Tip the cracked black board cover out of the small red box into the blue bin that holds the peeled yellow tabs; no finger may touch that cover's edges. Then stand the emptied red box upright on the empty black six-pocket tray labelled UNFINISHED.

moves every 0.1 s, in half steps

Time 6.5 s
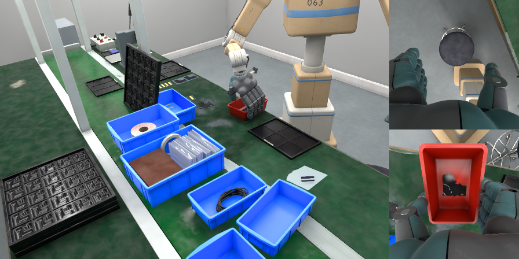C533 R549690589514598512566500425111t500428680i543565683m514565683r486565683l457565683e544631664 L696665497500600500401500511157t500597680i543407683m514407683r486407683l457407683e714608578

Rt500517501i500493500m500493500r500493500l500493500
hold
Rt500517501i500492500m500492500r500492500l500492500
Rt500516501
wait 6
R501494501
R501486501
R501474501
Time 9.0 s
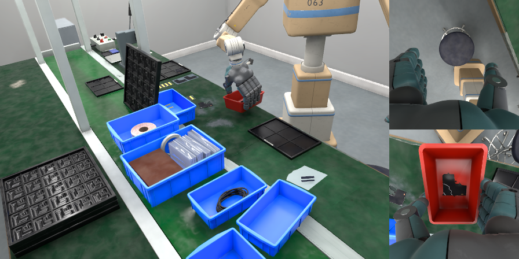C533 R543677586511599503570494429109t500429680i543565683m514565683r486564683l457564683e534623666 L696665497500600501401500511157t500597680i543407683m514407683r486407683l457407683e714608578

R444472471465480507500
R439464467460476508500
R437458464458476511500
R438452463455474514500
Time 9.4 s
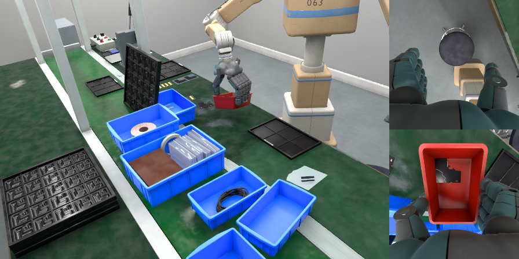C533 R529670578507597475582480446109t500429680i543564683m514564683r486564683l457564683e521608676 L696665497500600501401500511157t500597680i543407683m514407683r486407683l457407683e714608578

R441450466456474515500
R441446469458476517500
R441442471456476518500
R439438476456478521500
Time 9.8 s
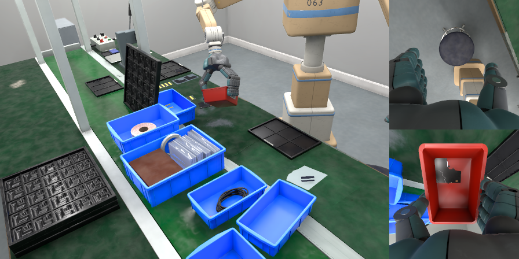C533 R516659570503584446593478470109t500429680i543564683m514564683r486564683l457564683e511586686 L696665497500600501401500511157t500597680i543407683m514407683r486407683l457407683e714608578

R436438481456480521500
R429440494456482524500
R422446510456488524500
R419458532459494521500
